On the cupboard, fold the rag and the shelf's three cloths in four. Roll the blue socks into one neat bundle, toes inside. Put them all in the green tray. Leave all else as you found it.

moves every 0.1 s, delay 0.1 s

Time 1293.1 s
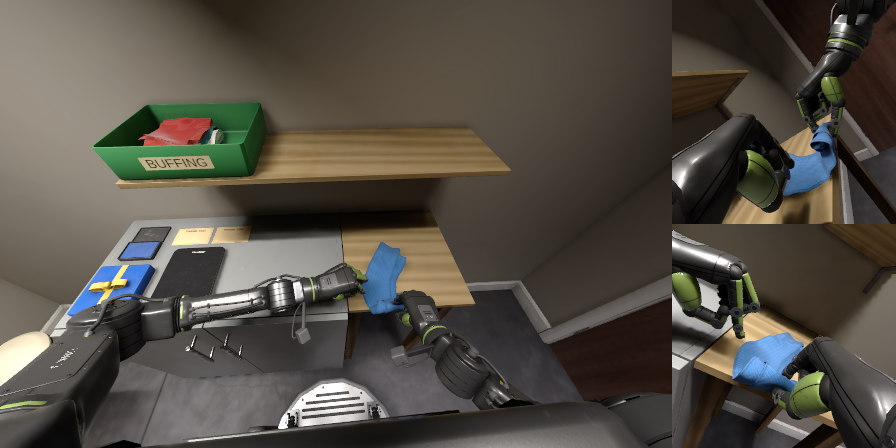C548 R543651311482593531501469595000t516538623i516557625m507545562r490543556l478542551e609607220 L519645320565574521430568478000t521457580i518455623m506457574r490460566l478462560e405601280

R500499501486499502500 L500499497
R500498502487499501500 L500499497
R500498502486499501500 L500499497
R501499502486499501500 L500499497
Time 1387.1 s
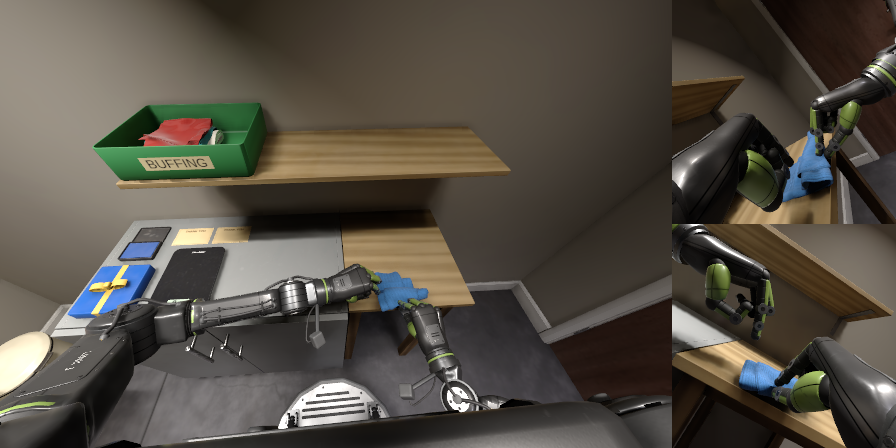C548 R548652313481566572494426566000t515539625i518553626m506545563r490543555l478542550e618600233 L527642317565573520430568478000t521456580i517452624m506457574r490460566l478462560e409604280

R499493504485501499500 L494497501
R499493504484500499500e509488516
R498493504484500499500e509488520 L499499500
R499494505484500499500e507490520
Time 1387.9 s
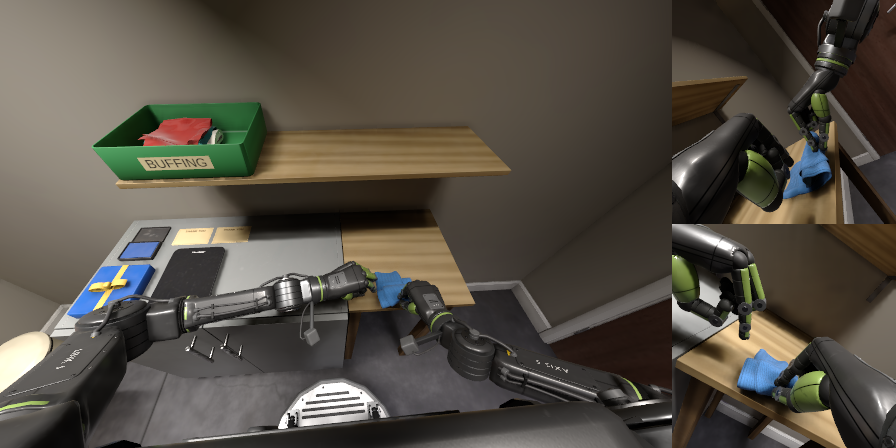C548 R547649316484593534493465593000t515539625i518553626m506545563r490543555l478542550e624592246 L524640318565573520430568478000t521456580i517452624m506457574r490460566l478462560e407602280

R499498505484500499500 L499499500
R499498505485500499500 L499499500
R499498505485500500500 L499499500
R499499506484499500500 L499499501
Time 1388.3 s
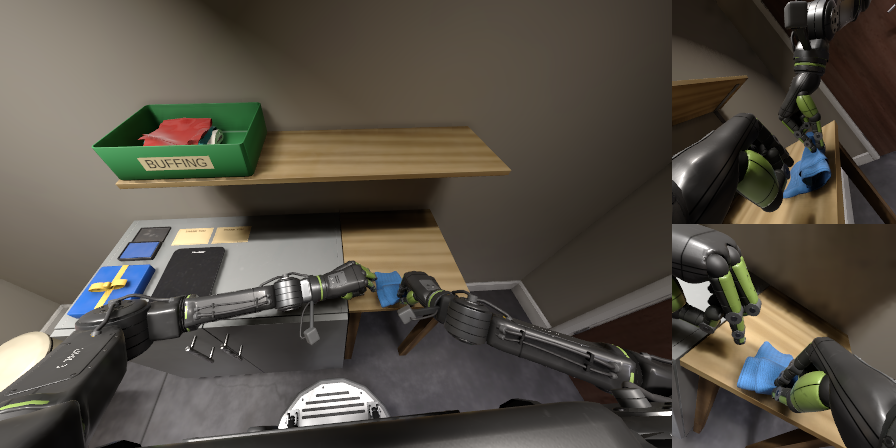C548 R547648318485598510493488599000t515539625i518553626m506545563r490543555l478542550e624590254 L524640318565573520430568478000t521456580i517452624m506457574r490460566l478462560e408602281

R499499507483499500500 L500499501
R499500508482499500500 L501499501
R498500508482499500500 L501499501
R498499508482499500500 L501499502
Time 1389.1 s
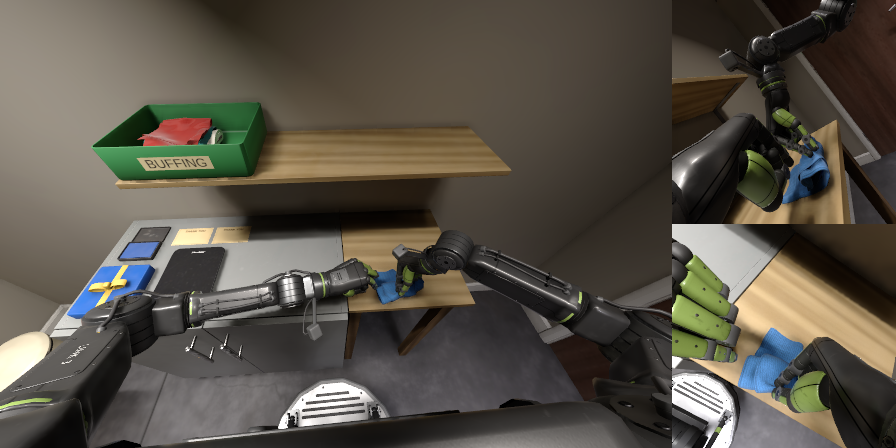C548 R547648323484588456489543590000t515539625i518553626m506545563r490543555l478542550e616592272 L525641320565573520430568478000t521456580i517452624m506457574r490460566l478462560e409602282

R498500507486498501500 L503499501
R499500505489499501500 L502500501
R499500504491499500500 L501500501
R499500503493499500500 L501499500
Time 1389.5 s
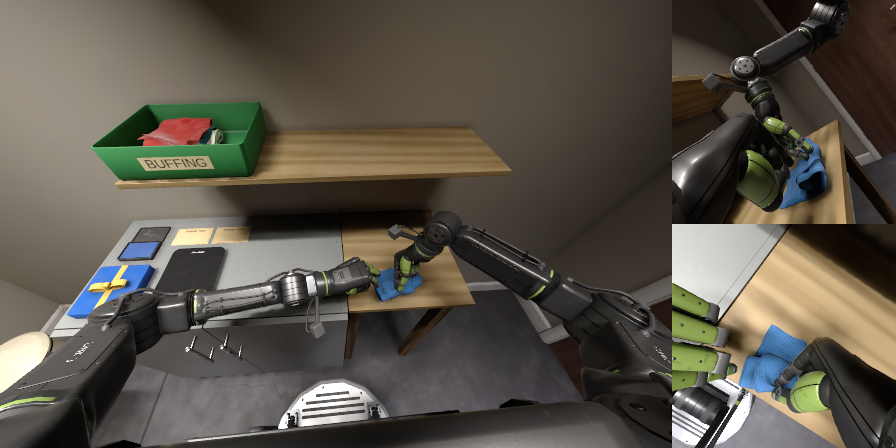C548 R546648325484577438486560579000t515539625i518553626m506545563r490543555l478542550e610594280 L527641321565573520430568478000t521456580i517452624m506457574r490460566l478462560e411602283

R499499502495500500500 L501499500
hold
hold
hold
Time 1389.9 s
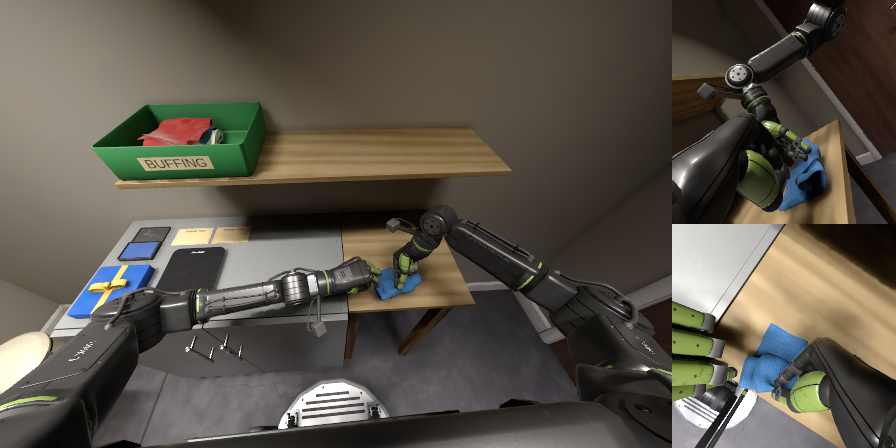C548 R546648326484572432486567573000t515539625i518553626m506545563r490543555l478542550e607595283 L527641322565573520430568478000t521456580i517452624m506457574r490460566l478462560e412602283

hold
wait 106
R499499499500499500500
R499500500501499500500
R499500501503499500500
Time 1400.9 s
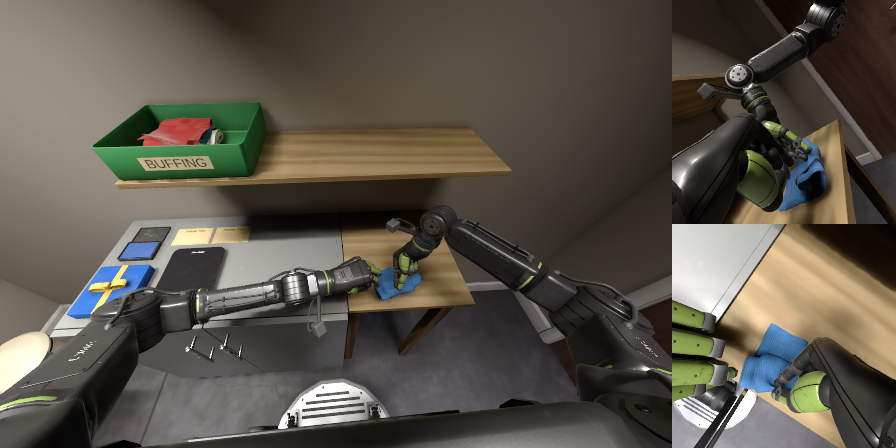C548 R546648326485572432485566573000t515539625i518553626m506545563r490543555l478542550e607595283 L527641322565573520430568478000t521456580i517452624m506457574r490460566l478462560e412602283

R498501501506498500500
R498501502508497500500
R498501503508497500500
R497501503508497499500
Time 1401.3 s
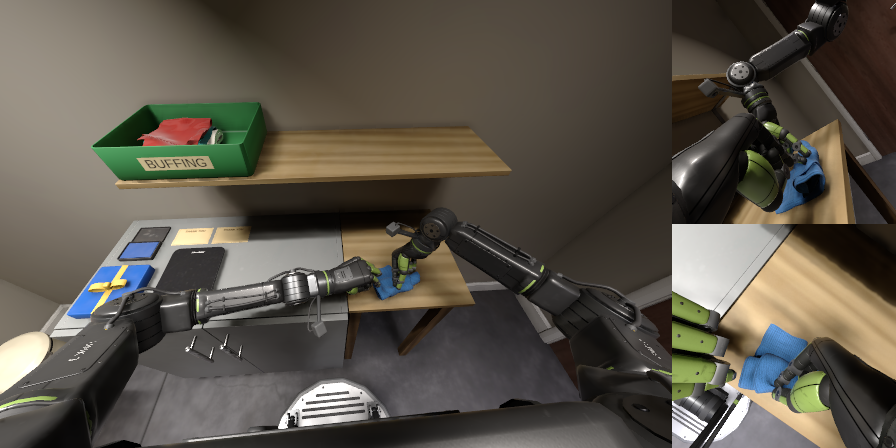C548 R546649328487578439483559579000t515539625i518552626m506545563r490543555l478542550e608595281 L528641322565573520430568478000t521456580i517452624m506457574r490460566l478462560e412602283

R497500504509497499500
R497499504509497500500
R497499505509498500500
R496499506509498500500
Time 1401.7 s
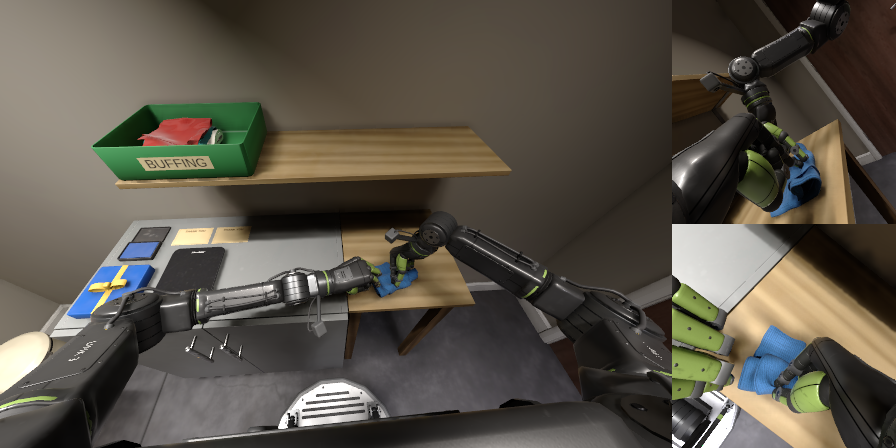C548 R545650330490584447480550584000t514538625i518552626m506545563r490543555l478542550e609595280 L528641322565573520430568478000t521456580i517452624m506457574r490460566l478462560e412602283

R497499507510497500500
R497499507510497500500
R497499506509498500500
R497499506509498500500t503515495i500489495e502498499
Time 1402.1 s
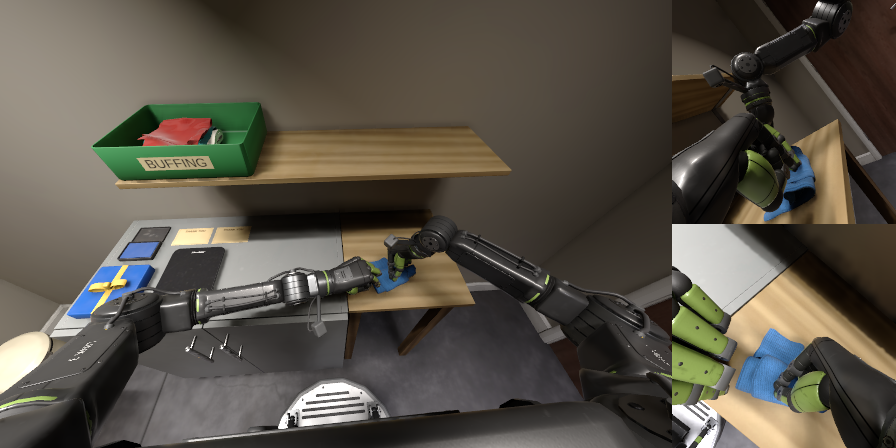C548 R544650335492592461476536590000t513541625i519549625m506545563r490543555l478542550e610595279 L527641322565573520430568478000t521456580i517452624m506457574r490460566l478462560e412602283

R497499505508498500500
R497498504507498499500t504515496
R497499503505499499500
hold
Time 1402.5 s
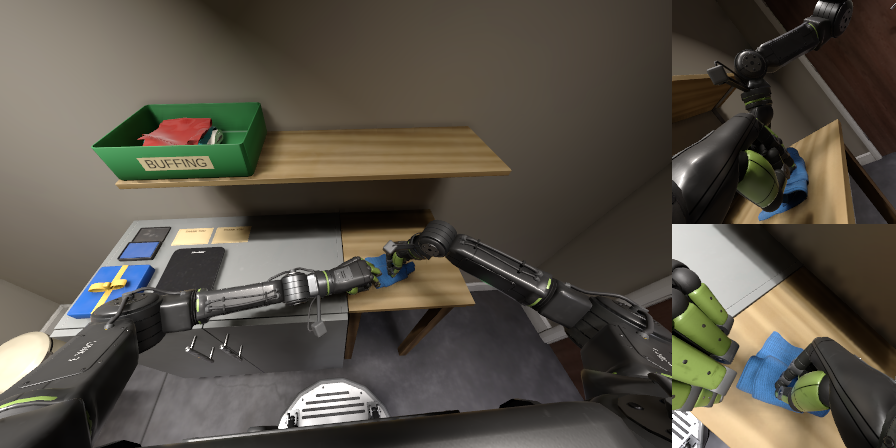C548 R543650338494596472474526593000t511542625i517550625m506545563r490543555l478542550e611595278 L527641322565573520430568478000t521456580i517452624m506457574r490460566l478462560e412602283

R499499500501500500500
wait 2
R499499499
hold
R499497499501499500500t504510497i501492497m500499502r500499502l500499501 L498499500
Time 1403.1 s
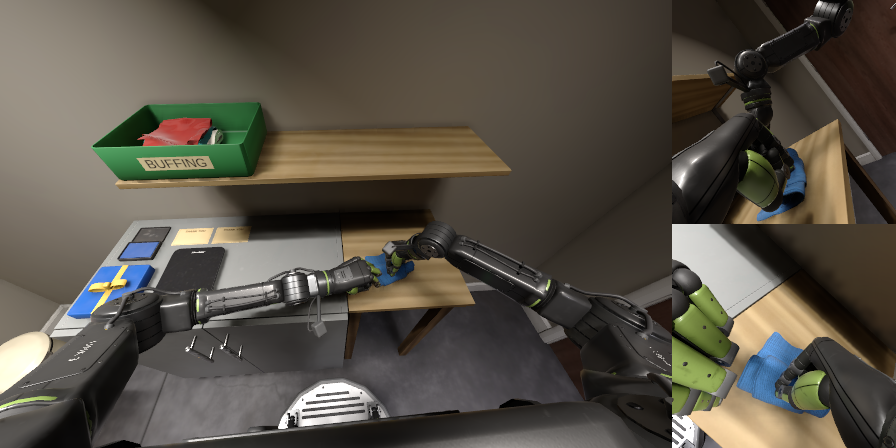C548 R543650338494596473473524593000t511542625i517550625m506545563r490543555l478542550e611595278 L528641322565573520430568478000t521456580i517452624m506457574r490460566l478462560e412602283

R499495499502499500500t504501499i500500499m500499506r500499504l501499503 L496499501
R500492499503499500500t504493499i499509500m500497508r500498508l501498507 L493499501
R500491498503499500500t503495499i499506500m500499508r500499505l501499505 L492499502
R500491498504499500500t502491500i499509501m500501506 L490499503
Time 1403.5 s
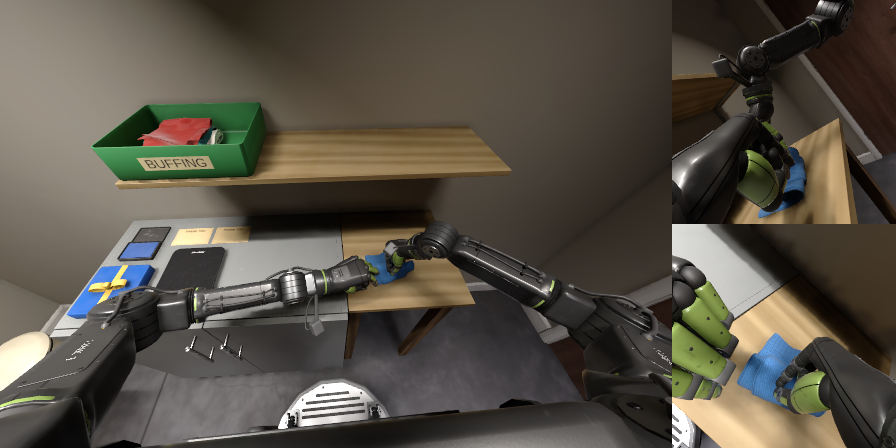C548 R543648338494597476472522594000t513540624i517553625m506543569r490541560l479540554e611595277 L526641322565573520430568478000t521456580i517452624m506457574r490460566l478462560e411601284

R500493499504499499500i499507500m500500502r500500502l500500502 L488500504
R500496499504499500500t500493500i499507500m500501501 L487500504
R500498499504499500500r500500502l500500502 L487500505500499501500
R500499498504499500500t500494500i500506500r500500502 L486500505
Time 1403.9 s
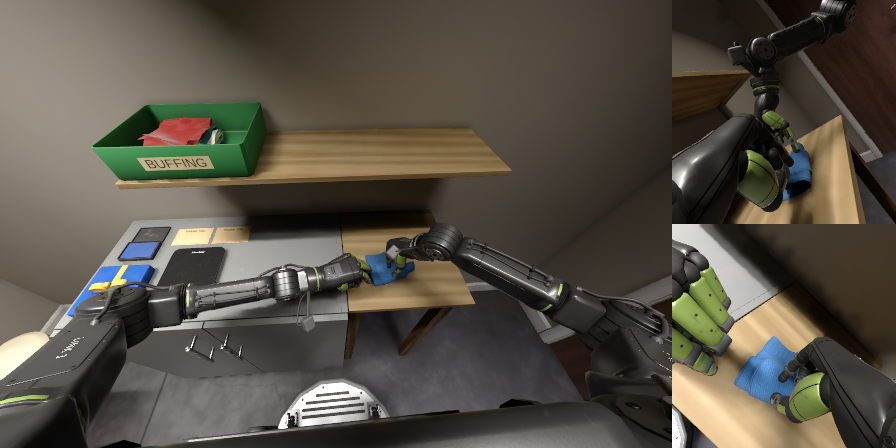C548 R543646338494598482471516594008t515530624i515563625m507543574r490541564l478539558e613594276 L521641325565573521430568478000t521456580i517452624m506457574r490460566l478462560e408598284

R500499498505499501500t500495500i500506500 L487500504
R500499498505500501500t500494500i500506500 L487500505
R500499498505500501500t500495500i499505500 L488499504
R500499498505499500500t500495500i499505500 L489499503
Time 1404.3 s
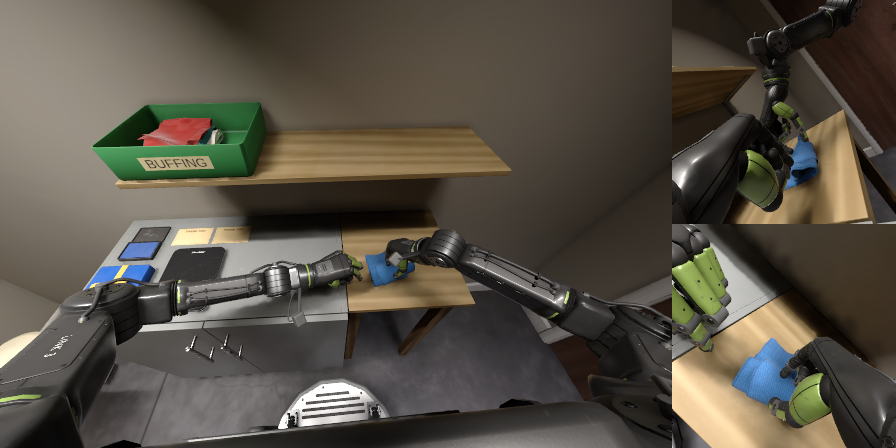C548 R544646338494599488470510595017t515525624i515569625m507544574r490541566l478540559e615593273 L516642327564574521430567477000t521456580i517452624m506457574r490460566l478462560e405595285

R500499499505499500500t500494500i500505500 L491500503
R500499499505500501500t500495500i500505500 L494500502
R500499498505500501500t500495500i500505500 L496499500
R500499498505500500500t500495500i500505500
